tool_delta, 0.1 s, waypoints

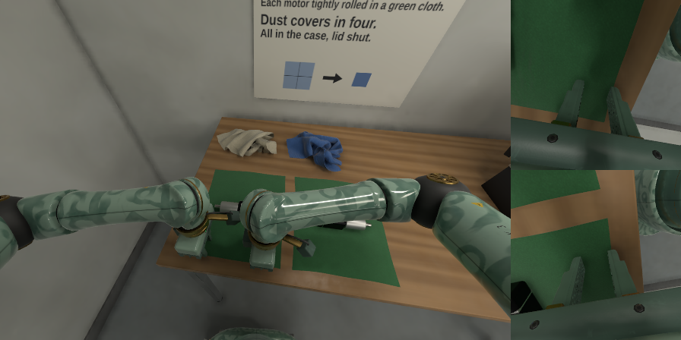R 20 505 161, 0 100 0, -14 0 -99, 31. L -131 504 184, -1 100 -1, -14 -1 -99, 31. Base. Head 3 49. Camera 521, 0 75 66, 100 0 0

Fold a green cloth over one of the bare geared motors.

R500500500499500501500 L500500500501501500500 B500500500 E501500
